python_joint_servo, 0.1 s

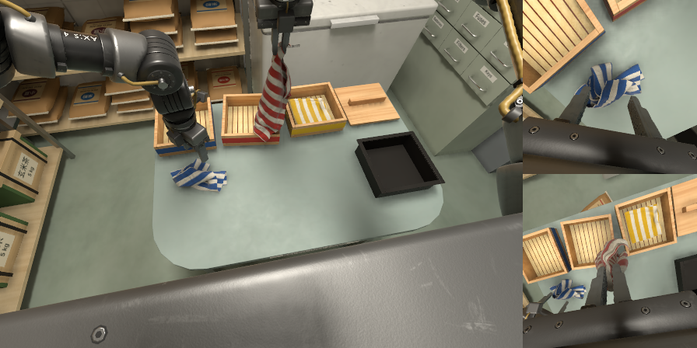R joints 114 10 -118 71 -71 21 154, 654 -156 320, 16 -1 -99, -6 -100 0, 10. L joints 98 8 -122 90 -59 7 122, 531 100 122, 0 0 -100, -77 -64 0, 59. Torso joints 803. Camera 115 -12 682, 48 -9 -87, -18 -98 0
right.servo_j([1.987, 0.180, -2.059, 1.239, -1.245, 0.373, 2.690])
right.gripper.move(0.010)
left.servo_j([1.703, 0.146, -2.130, 1.578, -1.029, 0.125, 2.128])
left.gripper.move(0.059)
torso.move(0.803)

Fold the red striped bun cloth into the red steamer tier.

right.servo_j([1.973, 0.142, -2.076, 1.141, -1.248, 0.394, 2.675])
right.gripper.move(0.005)
